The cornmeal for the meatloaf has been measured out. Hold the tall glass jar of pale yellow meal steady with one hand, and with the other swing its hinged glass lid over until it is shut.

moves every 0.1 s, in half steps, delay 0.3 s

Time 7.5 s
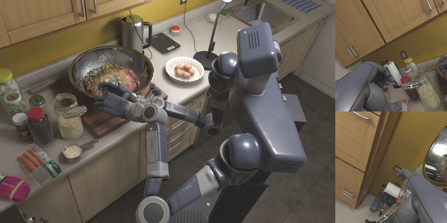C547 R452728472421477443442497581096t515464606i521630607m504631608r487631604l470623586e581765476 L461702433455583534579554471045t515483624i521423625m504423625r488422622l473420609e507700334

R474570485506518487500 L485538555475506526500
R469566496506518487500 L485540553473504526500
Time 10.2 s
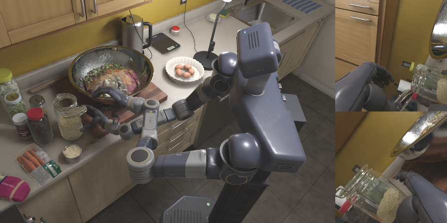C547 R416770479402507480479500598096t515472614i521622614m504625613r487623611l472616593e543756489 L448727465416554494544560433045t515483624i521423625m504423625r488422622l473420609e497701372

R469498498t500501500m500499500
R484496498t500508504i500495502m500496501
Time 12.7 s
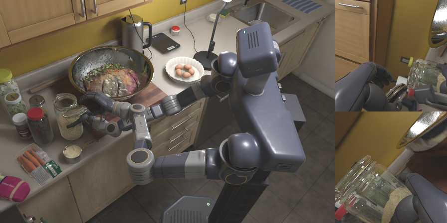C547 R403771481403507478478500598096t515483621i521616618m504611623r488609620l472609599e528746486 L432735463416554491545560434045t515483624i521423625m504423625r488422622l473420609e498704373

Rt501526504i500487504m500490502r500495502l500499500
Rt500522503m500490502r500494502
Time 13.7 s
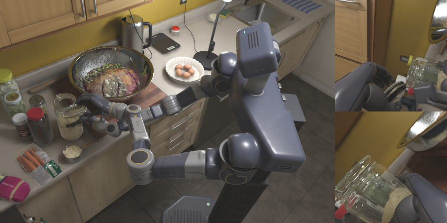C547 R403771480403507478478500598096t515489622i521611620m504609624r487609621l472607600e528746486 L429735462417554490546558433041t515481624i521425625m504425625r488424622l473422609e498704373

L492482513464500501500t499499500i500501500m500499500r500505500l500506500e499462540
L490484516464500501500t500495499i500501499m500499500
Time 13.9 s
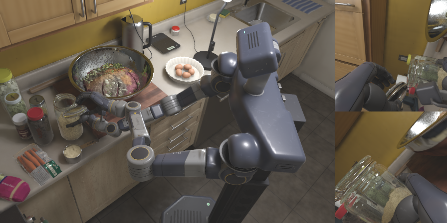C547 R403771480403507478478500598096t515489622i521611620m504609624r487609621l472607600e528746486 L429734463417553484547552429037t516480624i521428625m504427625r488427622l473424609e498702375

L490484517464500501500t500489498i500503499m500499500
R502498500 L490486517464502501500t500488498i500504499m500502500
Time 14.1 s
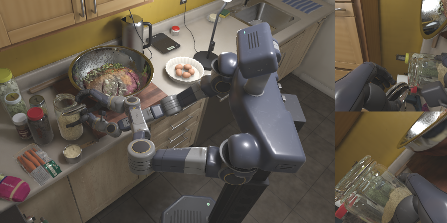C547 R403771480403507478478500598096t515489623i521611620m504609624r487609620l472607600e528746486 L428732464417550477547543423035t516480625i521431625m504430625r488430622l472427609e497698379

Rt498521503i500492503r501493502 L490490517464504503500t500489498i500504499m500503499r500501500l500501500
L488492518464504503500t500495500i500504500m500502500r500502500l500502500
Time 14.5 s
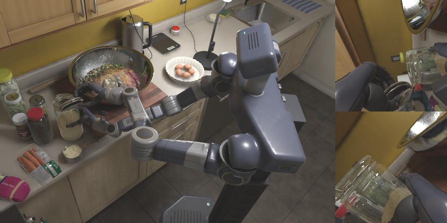C547 R403771480403507478478500598096t515489623i521611620m504610624r487609620l472607600e528747486 L425729468416541465546520413028t515474624i521432625m504429625r488433622l472431609e499692388

L488496514464506503500t502495499
L486498514466508503500m500502500r500502500l500502500
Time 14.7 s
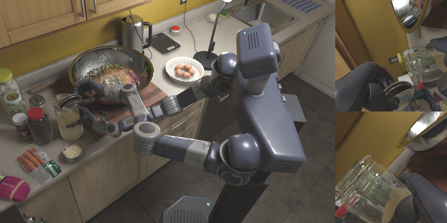C547 R403771480403507478478499598096t515489623i521612620m504610624r488609620l472607600e528747486 L423728470415535461544508411027t514473624i521432625m504430625r488434622l472432609e500691392

L488502514466510503500t500497499i499504499m500501500
R500498502 L488502514466512503500
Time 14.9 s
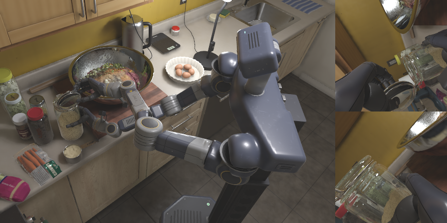C547 R403771480403507478478500598096t515489623i521611620m504610624r488609620l472607600e528746485 L422727472414529458542496409026t515473624i521432625m504431625r488436622l472434609e501690397

Rt497521502m501490501 L487504512466514503500t500498500
L487506512466514505500
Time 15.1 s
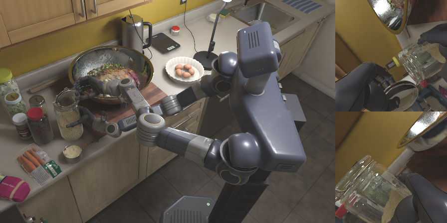C547 R403771480403507478478500598096t515489623i521611620m504610624r488609620l472607600e528746485 L420727474412522458540484409026t515473624i521433625m504432625r488437622l472434609e503690401

L489506510468516504500
L489506510468518502500t501498500i500503500
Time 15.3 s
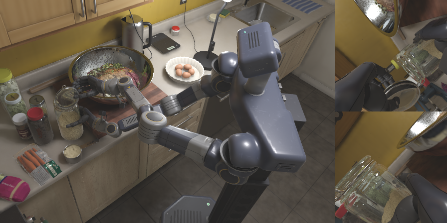C547 R403771480403507478478500598096t515489623i521611620m504609624r488609620l472607600e528746485 L419727476410516459536473411026t515473623i521433625m504432625r488437622l472435609e504690404

L489508508468518502500t501499500
Rt497519503r501492502l500498502 L489510508470520504500t501500500i500503500m500499500
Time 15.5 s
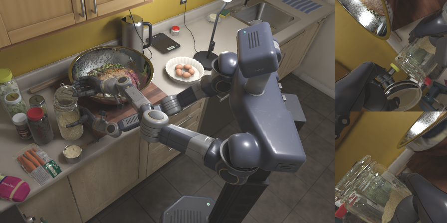C547 R403771480403507478478500598096t515490623i521612620m504610624r488610620l472607600e528746485 L417728477408509463531462413026t515474624i521433625m504432625r488437622l472435609e506691407

L491512507472522504500i500503499
L493512505472524502500i500502499
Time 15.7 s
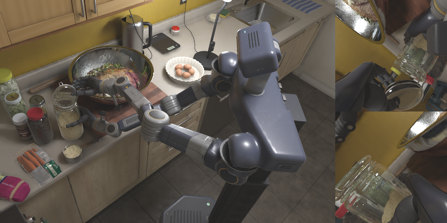C547 R403771480403507478478500598096t515490623i521612620m504610624r488610620l472607600e528746485 L415729479405503470525449418026t515473624i521432626m504432625r488437622l472435609e507693409

Ri500493502l500494503 L492512503472524502500
L492512501474526502500t499500500i500502500
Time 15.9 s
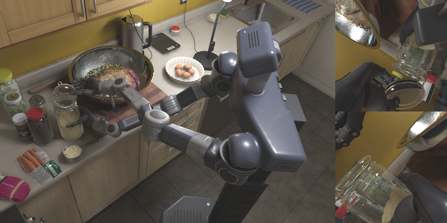C547 R403771480403507478478500598096t515489623i521612620m504610624r488609620l472608600e528746485 L414730481403499478519441422027t516474624i521433626m504432625r488437622l472435609e507694409

L494514501476528499500
Rt497522503i500495502m500492501r500494502l500501500 L498516502478528499500
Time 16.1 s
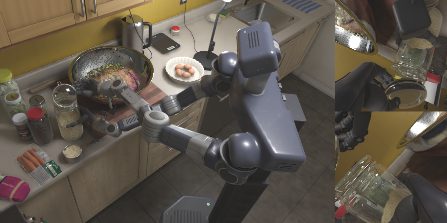C547 R403771480403507478478500598096t515488622i521611620m504609624r488609621l472608600e528746485 L413731482401497485514434426027t516474624i521432625m504432625r488437622l472435609e507694408

L505518507482528498500
L512514511484528498500e494500489
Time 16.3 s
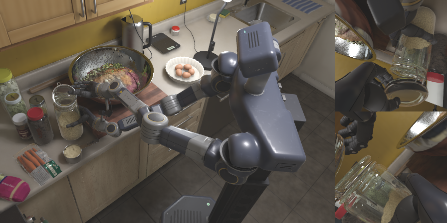C547 R403771480403507478478500598096t515488622i521610620m504609624r488608621l472605601e528746485 L412733483400495495507427432027t515474624i521432625m504431625r488437622l472435609e506695407

Rr501492502l501495503 L518506512486526498500e492496489
Rm500490502l501493504 L520500511488520500500e495502491
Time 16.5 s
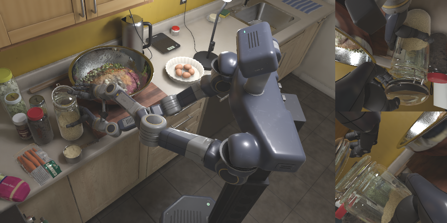C547 R403771480403507478478500598096t514489622i521611620m504609624r488609621l471608600e528746485 L412736484400496508498421439027t515475624i521432626m504431625r488437622l472435609e505697405

L522500513i500499499r500494500l500494500
Rr500492502l500496502 L532492512498504500500
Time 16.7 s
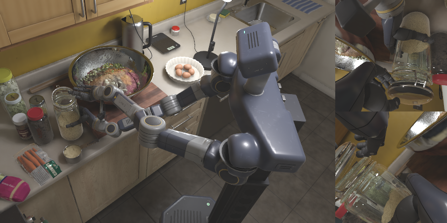C547 R403771480403507478478500598096t514489623i521612620m504610624r488610620l471609599e528746486 L413737486401497516493418443027t515475624i521432626m504431625r488437622l472435609e505696404

Rl500498501 L544476500
L554462482i500499500
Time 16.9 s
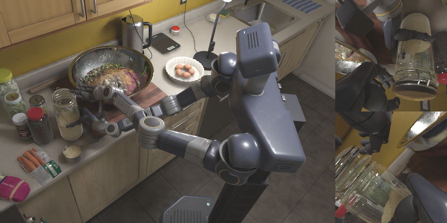C547 R403771480403507478478500598096t515489623i521611620m504610624r488609621l472607601e528746486 L414737488403498522489416446027t515475624i521432626m504431625r488437622l472435609e504696403

L563450471r500499500
L558448468l500499500
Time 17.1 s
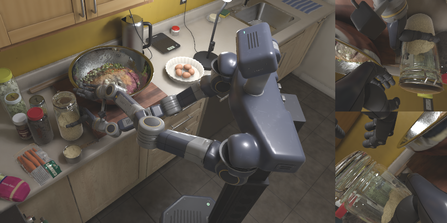C547 R403771480403507478478500598096t515489623i521611620m504609624r488609621l472606601e528746486 L418736489403498523488416447027t515475624i521432625m504431625r488432622l472430610e504695402

L547458471
L530474482e497474476
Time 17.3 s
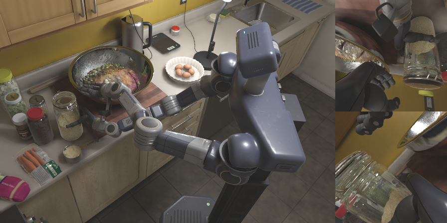C547 R403771480403507478478500598096t515489623i521611620m504609624r488609621l472606601e528746486 L424731487403498524488416447028t515475624i521432625m504431625r488431622l472430609e501690397

L513488494
hold
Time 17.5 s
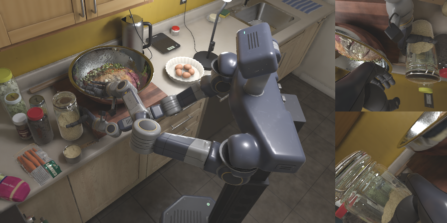C547 R403771480403507478478499598096t515489623i521611620m504610624r487609620l472606601e528746486 L430726484403498524488416447028t515474624i521432625m504431625r488431622l472429609e499685390

L502500500
hold
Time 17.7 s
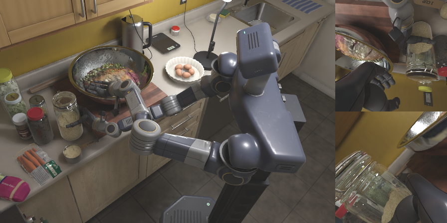C547 R403771480403507478478500598096t515489623i521611620m504610624r487609620l472606601e528746486 L432723482403498524489416447028t515474624i521432625m504431625r488431622l472429609e499682387

Rt498510502i500497501m500495501r500496501l500499501 L505498495502496500500t500510500i500491500m500491500r500491500l500491500
Rt501500500i500500501m500500501r500500501l500500501 L509498489506492499500t500518500i500482500m500482500r500483500l500482500
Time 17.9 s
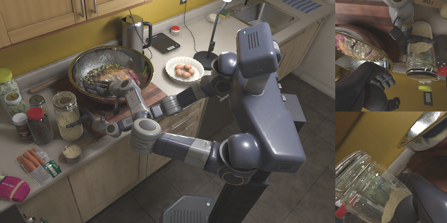C547 R403771480403507478478500598096t515489623i521611620m504610624r487609621l472606601e528746486 L432723482403498523489416447028t515474624i521432625m504431625r488431622l472429609e499681387

Rt500498500i500502499m500502499r500501499l500501499 L512498482512488498500t500525500i500475500m500476500r500481501l499478498
Rt500498500i500503498m500503498r500503498l501500500 L514496472518484498500t501525500i500473500m500473500r500473500l501480495
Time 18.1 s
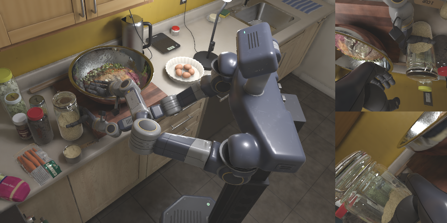C547 R403771480403507478478500598096t515489623i521611620m504610624r487609620l472606601e528746486 L432723482403498523489416447028t515475624i521431625m504431625r488431622l472429609e499681387

R510496501t499499500i500504497m500504497r500504497l500503497 L517494465520478499500t500522499m500478500l501485493
R524496499t500497499i500509494m500508495r500508495l500506495 L521492463522476499500
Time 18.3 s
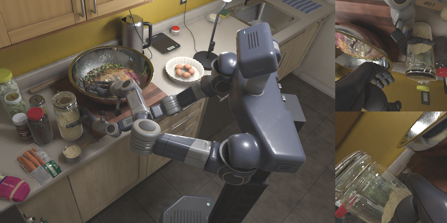C547 R403772480403507478478500598096t515486622i521613620m504610624r487610621l472608600e528746486 L433723480402498518491419442059t515490624i521415625m504415625r488416622l472412609e498682386

R540496497t500488493i500513490m500511491r500510493l498515486 L521492463524476499500i500496499r500493499l499493496
R553492493t501480486i500512491m500513489r500513490l497517484 L521494463524476499500
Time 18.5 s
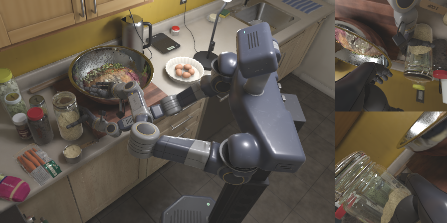C547 R403771480403507478478500598096t515482621i521615618m504613622r487612619l472608600e529747486 L435723476401498510495423436091t515505624i521398625m504399625r487400623l473403606e498683383

R565490487500502500500t501483486m500511491 L521492463524476499500l499496498
R572488480t499491490i500504497m500508493r500509493 L521492463524476499500e498512488
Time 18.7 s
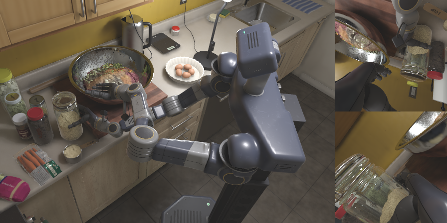C547 R406771481403507479478500598096t515482621i521619615m504616620r487616617l473609599e530748487 L437722473400498503499428430096t515511623i521397625m504394625r487397622l473400605e498684382

R577486471500502502500r500506495 L521492461524476499500
R582484464t500500499m500502498e568530495 L519492461524476497500
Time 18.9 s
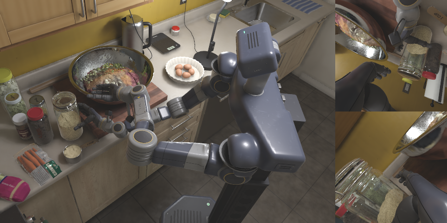C547 R412771480403507479479500598096t515468613i521627609m504624613r487623611l471621588e536752488 L439722469400499494505435424096t515512623i521394624m504394625r487394622l473399604e497686379

R583486460 L517494461524476497500
R581486461 L517494463522476499500
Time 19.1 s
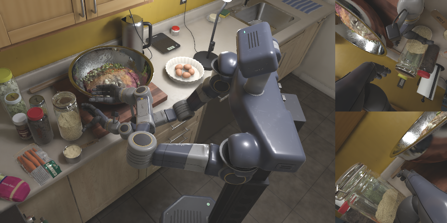C547 R420769477402507480480500598096t515463606i521629607m504629609r487628607l470624585e544756488 L441721464401501485512442419096t515512623i521394624m504394625r487393622l472397603e497687378

R570486466 L516494470518480500500
R553488475 L513494478514486498500
